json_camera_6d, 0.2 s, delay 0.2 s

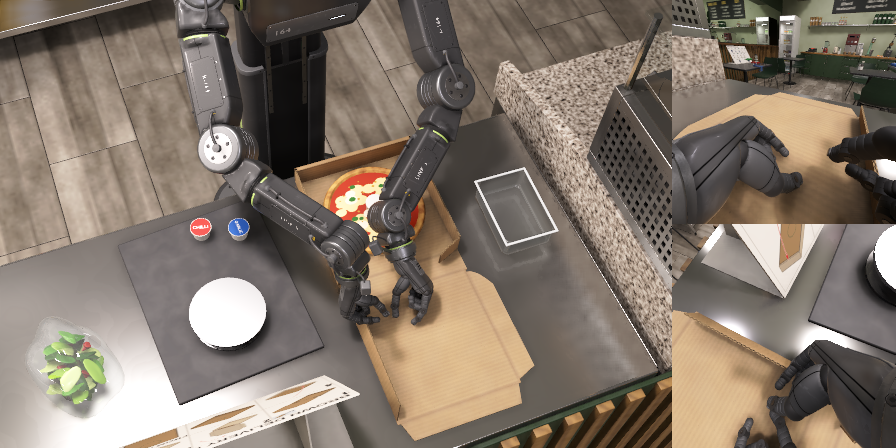R 80 183 1876, 73 46 51, -68 59 44, 5, tips 13 21 104, 15 41 101, 5 36 62, -8 34 55, -18 33 50. L 139 183 1915, -28 91 29, -91 -35 21, 15, tips 14 -20 104, 13 -58 105, 5 -37 62, -8 -34 55, -18 -33 50. Base. Camera 1736, 2 -53 -85
{"right": {"position": [0.080, 0.183, 1.876], "rotation": [0.102, 0.668, -0.737, -0.679, 0.588, 0.440], "gripper": 0.005, "thumb": [0.013, 0.021, 0.104], "index": [0.015, 0.041, 0.101], "middle": [0.005, 0.036, 0.062], "ring": [-0.008, 0.034, 0.055], "little": [-0.018, 0.033, 0.050]}, "left": {"position": [0.139, 0.183, 1.915], "rotation": [-0.292, 0.202, -0.935, -0.913, -0.350, 0.210], "gripper": 0.015, "thumb": [0.014, -0.020, 0.104], "index": [0.013, -0.058, 0.105], "middle": [0.005, -0.037, 0.062], "ring": [-0.008, -0.034, 0.055], "little": [-0.018, -0.033, 0.050]}, "base": [0.000, 0.000, 0.000]}

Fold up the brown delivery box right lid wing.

{"right": {"position": [0.087, 0.193, 1.896], "rotation": [0.096, 0.677, -0.730, -0.677, 0.582, 0.451], "gripper": 0.022, "thumb": [0.013, 0.021, 0.104], "index": [0.011, 0.076, 0.105], "middle": [0.005, 0.036, 0.064], "ring": [-0.008, 0.034, 0.055], "little": [-0.018, 0.033, 0.050]}, "left": {"position": [0.141, 0.189, 1.927], "rotation": [-0.291, 0.225, -0.930, -0.913, -0.354, 0.200], "gripper": 0.025, "thumb": [0.003, -0.015, 0.105], "index": [0.007, -0.068, 0.105], "middle": [0.005, -0.037, 0.063], "ring": [-0.008, -0.034, 0.056], "little": [-0.018, -0.033, 0.050]}, "base": [0.000, 0.000, 0.000]}
